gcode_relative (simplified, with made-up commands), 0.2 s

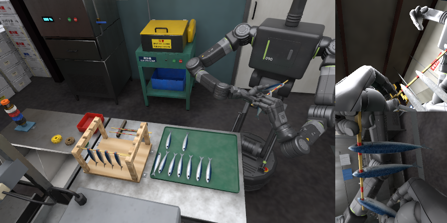R 291 27 285, -77 55 33, 22 71 -66, 8, tips 16 30 124, 16 61 126, 6 45 62, -10 43 56, -22 42 51. L 455 23 330, -40 -90 -17, 20 9 -97, 0, tips 16 -39 124, 21 -54 126, 4 -51 125, -12 -48 122, -28 -49 109. Base. Camera 1167 105 876, -57 -46 -68, -58 81 -7

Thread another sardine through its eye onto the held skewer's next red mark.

T1 G91 G1 X20.4 Y-6.0 Z-0.7 A0.0 B0.0 C0.0 S0.0
T2 M100 (ring) -0.3 1.3 -1.2
